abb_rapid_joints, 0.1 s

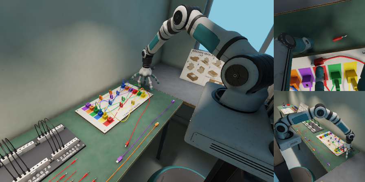R joints 34 64 72 2 45 -146, 595 -360 810, 0 2 -100, -35 94 2, 111, tips 0 -28 146, 111 -36 129, 69 94 130, -26 36 152, -110 -36 130. Torso joints 735. Base. Camera 162 532 1367, 41 -74 -54, -85 -52 7
MoveAbsJ [34.4,63.7,71.7,1.6,45.0,-145.7], vmax, fine, tool0;
g_MoveTo 110.6;
Set_thumb [0.0,-28.2,146.2];
Set_index [111.2,-36.5,129.4];
Set_middle [69.0,94.3,129.5];
Set_ring [-26.1,36.5,152.4];
Set_little [-110.4,-36.1,130.0];
Set_torso [735.2];
Set_base [0.0,0.0,0.0];

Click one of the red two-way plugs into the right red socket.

MoveAbsJ [34.4,64.1,71.5,1.5,44.8,-145.7], vmax, fine, tool0;
g_MoveTo 110.8;
Set_thumb [0.0,-28.4,146.3];
Set_index [111.7,-35.9,129.4];
Set_middle [69.4,94.7,129.0];
Set_ring [-25.8,36.0,152.4];
Set_little [-111.5,-36.3,129.0];
